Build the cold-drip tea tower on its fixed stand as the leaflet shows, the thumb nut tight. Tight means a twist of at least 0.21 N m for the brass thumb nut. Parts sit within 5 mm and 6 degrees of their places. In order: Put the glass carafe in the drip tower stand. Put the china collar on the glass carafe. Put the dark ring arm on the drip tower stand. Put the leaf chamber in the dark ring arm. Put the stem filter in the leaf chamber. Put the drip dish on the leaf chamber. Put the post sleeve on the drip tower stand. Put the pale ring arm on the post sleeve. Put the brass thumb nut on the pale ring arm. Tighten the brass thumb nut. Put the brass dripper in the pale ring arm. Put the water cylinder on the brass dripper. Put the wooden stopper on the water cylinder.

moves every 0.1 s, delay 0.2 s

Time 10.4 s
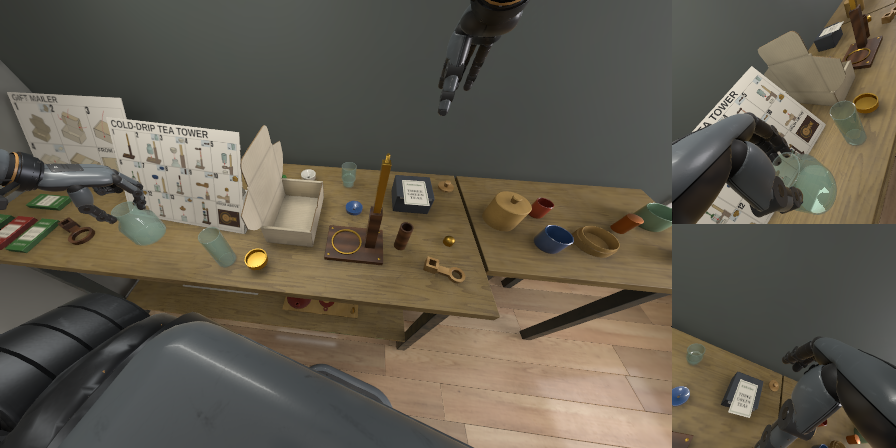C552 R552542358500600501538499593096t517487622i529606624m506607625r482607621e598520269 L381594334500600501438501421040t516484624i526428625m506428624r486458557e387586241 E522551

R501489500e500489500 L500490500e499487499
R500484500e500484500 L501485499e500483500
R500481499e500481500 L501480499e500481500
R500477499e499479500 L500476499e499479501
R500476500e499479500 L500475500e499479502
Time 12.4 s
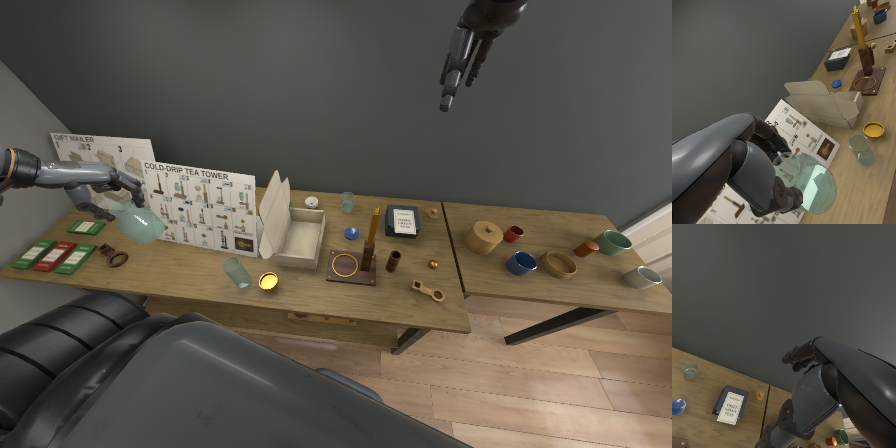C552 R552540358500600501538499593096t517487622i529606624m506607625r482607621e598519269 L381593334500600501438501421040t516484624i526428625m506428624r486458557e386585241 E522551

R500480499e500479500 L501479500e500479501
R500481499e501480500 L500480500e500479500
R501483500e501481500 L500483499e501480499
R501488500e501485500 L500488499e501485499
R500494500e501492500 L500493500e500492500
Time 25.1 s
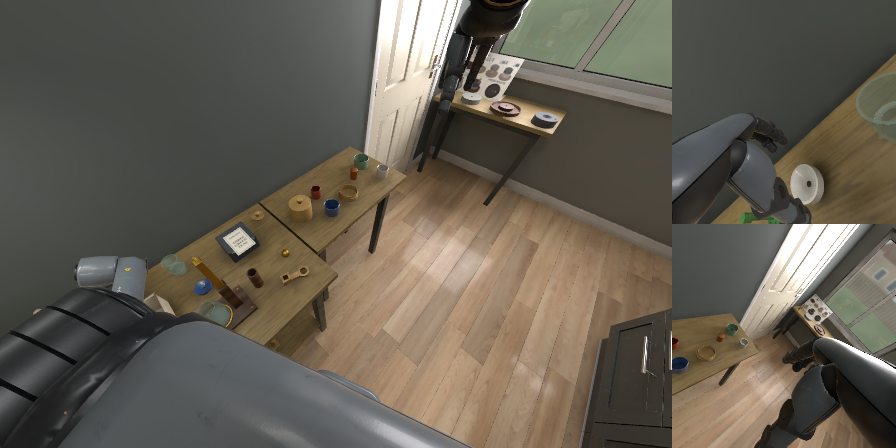C552 R552542358500600501538499593096t517487622i529606624m506607625r482607621e598520269 L323680325485597481577500436083t517503624i528404625m506404625r487460567e408611255 E522551

hold
L498511496499501500500t500495500i500504500m500505500
L495522493
L495525493500501501500
L496522496i500499500m500501500
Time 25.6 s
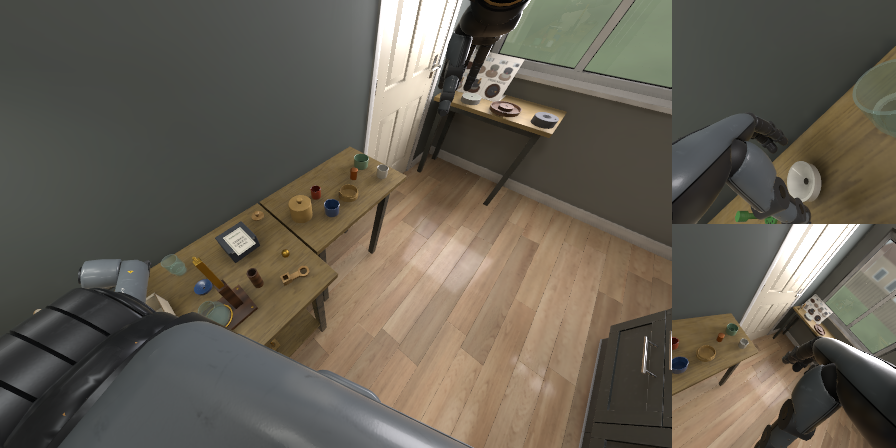C552 R552542358500600501538499593096t517487622i529606623m506607625r482607621e598520269 L322684323484597481576499436078t517501624i528406625m506406625r487460567e409612256 E522551

L497518496t500493501i500503500m500504500r500500499
L498512498t500499500i500499500m500501500r500499500
L499506498t500493500i500503500m500504499r500500499
L500502499t500502500i500501500m500499500r500500501
Lt500502500
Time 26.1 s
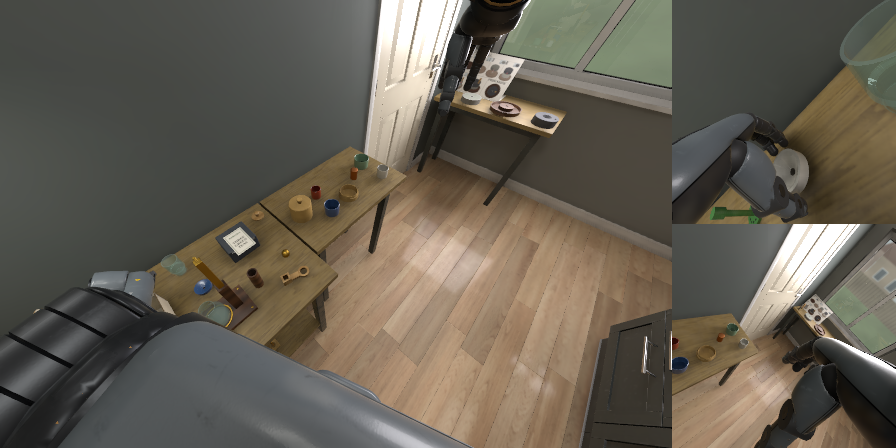C552 R552542358500600501538499593096t517487622i529606624m506607625r482607621e598520269 L321694321483597481576500435069t517495624i528408625m506410625r487460566e409611261 E522551

hold
Lt500499500i500501500m500503500
Li500504500m500505500
hold
Lt500498500i500504500m500505500
Li500504500m500505500
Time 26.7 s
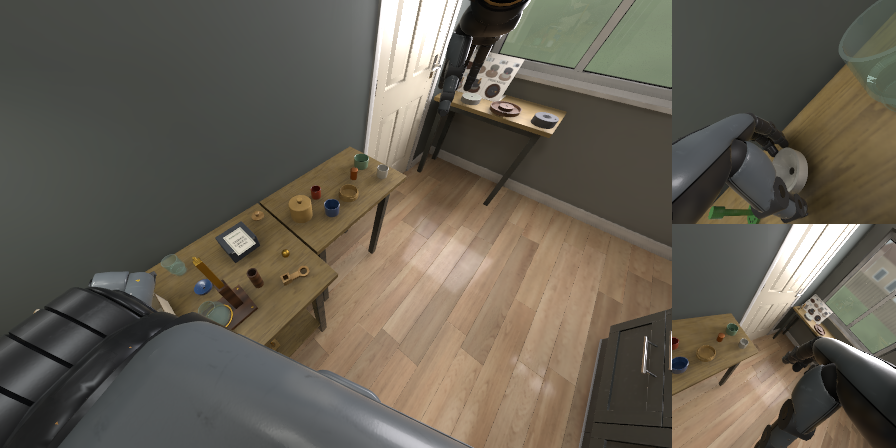C552 R552542358500600501538499593096t517487622i529606623m506607625r482607621e598520269 L321694321483597481576500435066t517495624i527412625m506413625r487460567e409611261 E522551

Lt500498500i500504500m500505500
Lt500498500i500504500m500505500
Lt500498500i500504500m500505500
Lt500498500i500504500m500505500
Lt500497500i500505500m500505500
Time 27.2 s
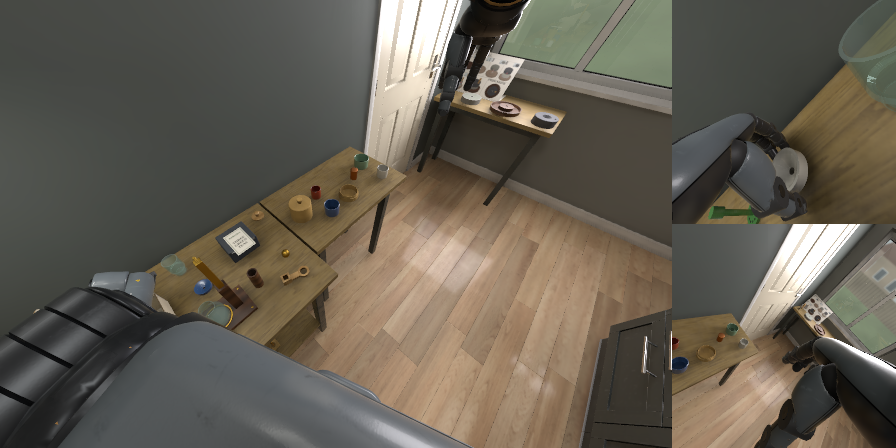C552 R552542358500600501538499593096t517487622i529606623m506607625r482607621e598520269 L321694321483597481576500435057t517493624i527417625m506420625r487460567e409611261 E522551

Li500505500m500505500
Lt500497500i500505500m500501500
Lt500501500i500501500m500501500
Lt500493500i500503500m500504499r500500499
Lt500486499i500506499m500507498r500500497
Lt501480498i499509498m500509497
Lr500500497
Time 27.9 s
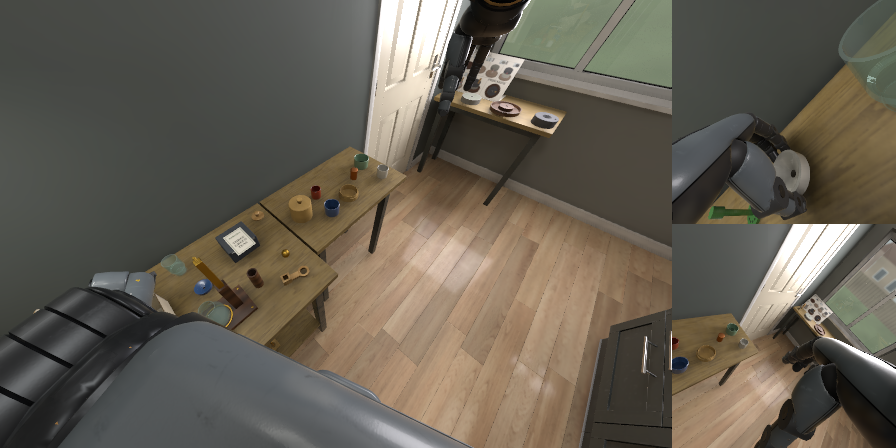C552 R552542358500600501538499593096t517487622i529606624m506607625r482607621e598520269 L321694321483597481576500435051t517492624i526423625m506425625r487460567e409611261 E522551

Lt501480497i499511498m500511497r500500497
Lr500500497
Lr500500497
Lr500500497
L500498500
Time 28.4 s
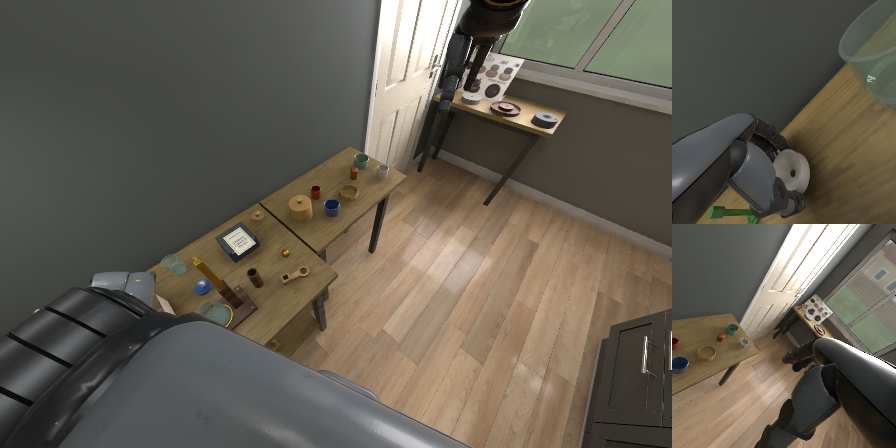C552 R552542358500600501538499593096t517487622i529606624m506607625r482607621e598520269 L321694321483597481576500435048t517490624i526424625m506426624r487460562e409611261 E522551

L500488500t502480498r500499497
L500476500
L501465499500501500500
L501457499500503500500r500499499
L501452498500504499500
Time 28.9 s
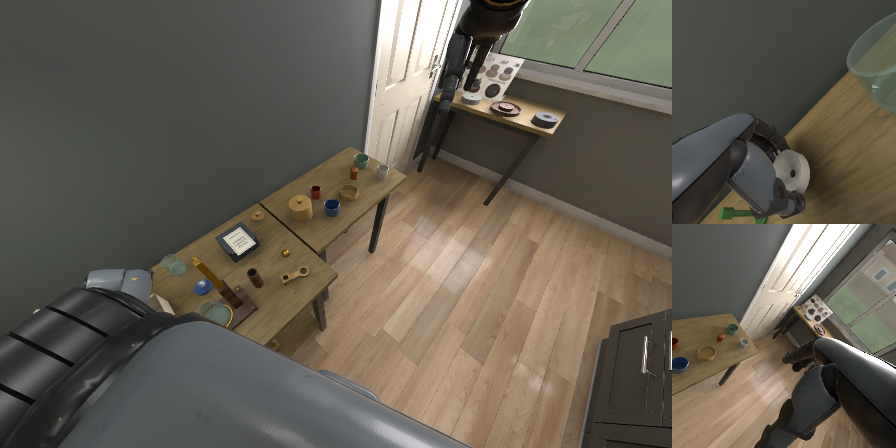C552 R552542358500600501538499593096t517487622i529606623m506607625r482607621e598520269 L321689321483597481576500435048t517490624i526424625m506427624r487459558e409611257 E522551

L502450498500503499500
L506450496500503500500
L512453492500503500500
L523463483500503499500e503494466
L533474476500504499500
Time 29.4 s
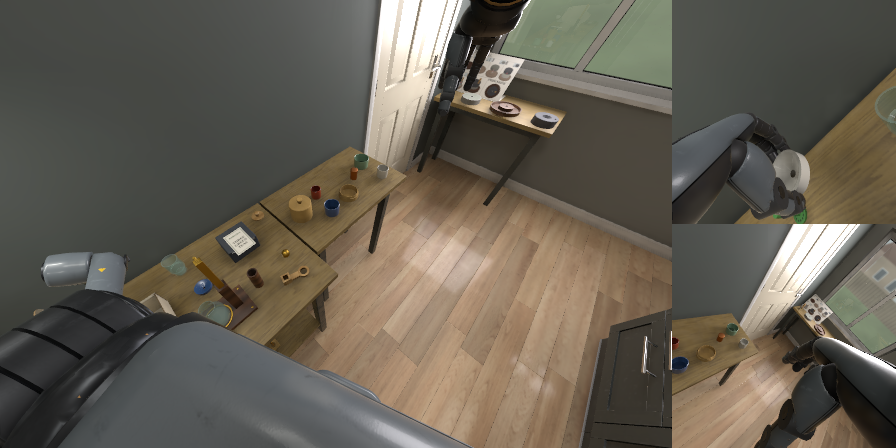C552 R552542358500600501538499593096t517487622i529606624m506607625r482607621e598520269 L322663321482597483572501431048t517490624i526424625m506427624r487458557e406609244 E522551

L538488472500504499500
L541498471500503500500
L543504472500503500500
L544507475500503499500e523491461
L546508480500503499500e521488465
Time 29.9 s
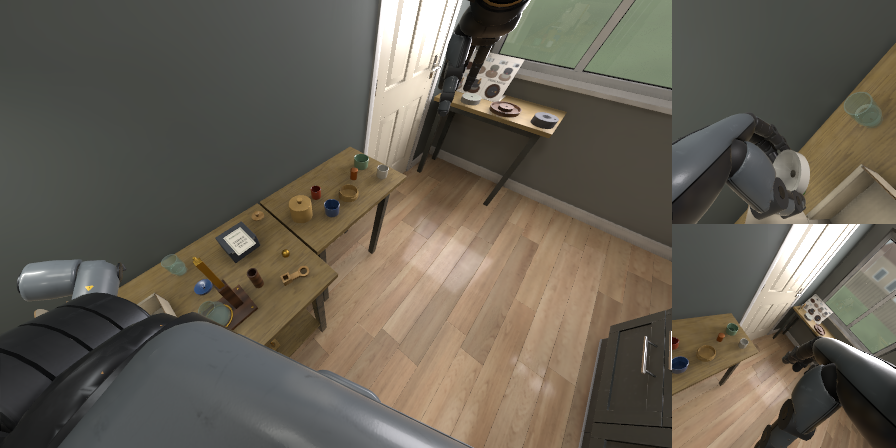C552 R552542358500600501538499593096t517487622i529606623m506607625r482607621e598520269 L340652308481597485567501426048t517490624i526424625m506427624r487458557e414608223 E522551

L548508485500503499500
L550507491500503499500
L551507498500503499500e525496485
L550507504500503499500e513493486
L549507507500503499500e505492489
